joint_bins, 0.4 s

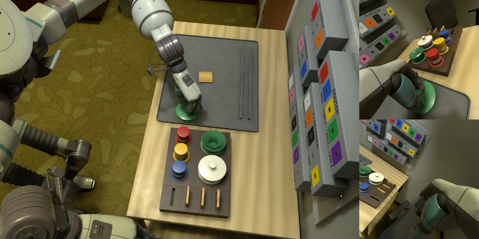R joints 43 103 19 127 -87 74 -138, 576 -395 321, 0 0 -100, 100 0 0, 119, tips 21 -14 152, 30 130 154, 6 130 155. L joints 129 65 -99 124 71 -50 28, 667 184 46, -1 -1 -100, -79 61 0, 11, tips 22 -39 153, 33 -67 155, 10 -73 155. Torso joints 284. Base. Camera 727 -524 1060, -7 54 -84, 99 12 -1

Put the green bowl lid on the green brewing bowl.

128 129 129 127 129 128 127 255 128 128 128 128 128 128 128 128 128 146 111 132 118 146 116 131 0 128 127 128 128 128 128 128 129 128 126 128 128 128
